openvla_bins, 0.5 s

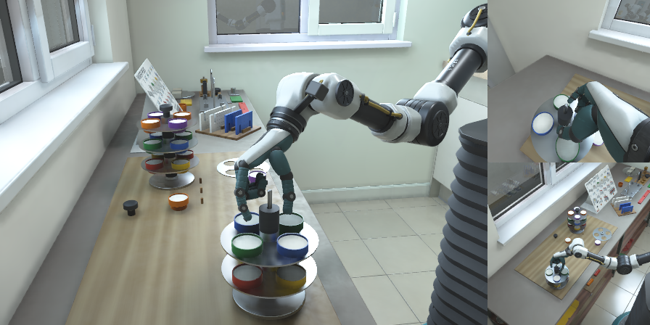R 38 77 698, 16 98 -13, -96 12 -26, 35, tips 15 12 124, 15 81 126, 7 44 74, -10 40 65, -22 39 58. Base. Camera 504, -1 -93 -36

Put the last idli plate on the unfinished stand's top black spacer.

123 113 164 128 129 128 94 128 128 128 128 128 128 128 128 128 128 128 129 128 128 128 128 128 128
